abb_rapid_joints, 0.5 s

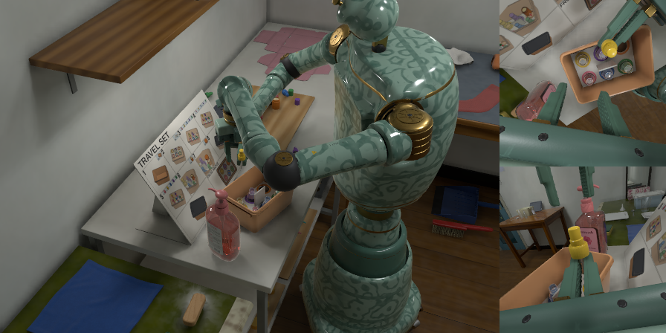R joints 40 50 -63 111 143 -24 95, 434 -46 939, 25 96 -14, 97 -25 4, 6. L joints 91 15 -78 97 -140 127 134, 451 24 1016, -1 0 -100, -99 -16 1, 44. Torso joints 321. Base. Camera 559 1159 1898, -10 -77 -63, -99 14 -2
T_ROB_R: MoveAbsJ [40.3,49.9,-63.3,110.6,142.7,-24.1,95.4], vmax, fine, tool0;
T_ROB_R: g_MoveTo 5.6;
T_ROB_L: MoveAbsJ [91.1,15.3,-77.6,96.7,-139.9,127.0,134.4], vmax, fine, tool0;
T_ROB_L: g_MoveTo 44.3;
Set_torso [320.8];
Set_base [0.0,0.0,0.0];

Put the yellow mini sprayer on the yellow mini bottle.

T_ROB_R: MoveAbsJ [35.5,35.2,-57.0,102.3,141.5,-26.0,94.0], vmax, fine, tool0;
T_ROB_R: g_MoveTo 0.0;
T_ROB_L: MoveAbsJ [90.9,15.3,-77.6,96.6,-140.0,126.9,134.3], vmax, fine, tool0;
Set_base [0.1,-0.2,0.0];
